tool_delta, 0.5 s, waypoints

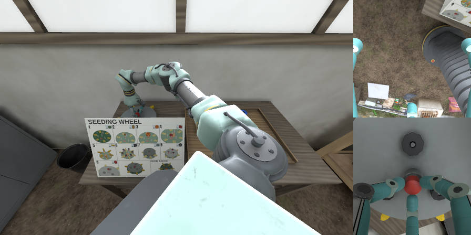R -258 532 553, 0 100 1, -86 1 -50, 24, tips 0 -20 146, 19 10 147, -16 9 146. L -482 235 75, 0 100 0, 64 0 77, 142, tips 0 82 147, 71 -41 147, -71 -41 147. Base. Head -50 46. Camera 1444, 0 72 69, 100 0 0

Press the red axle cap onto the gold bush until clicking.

R500500500500500500515t500493500i505504500m493504501 L500500500 B500500500
